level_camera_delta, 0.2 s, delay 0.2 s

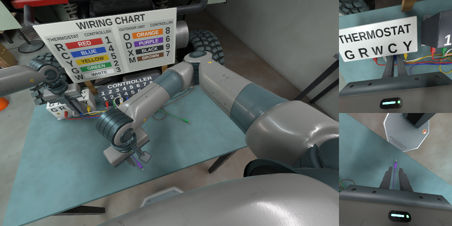R -127 556 170, 0 100 0, -74 0 -68, 25. L -453 590 424, 0 100 2, 95 0 31, 11. Base. Camera 636, 0 82 58, 100 0 0

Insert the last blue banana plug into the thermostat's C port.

R500500500 L497498509502500501489 B500500500
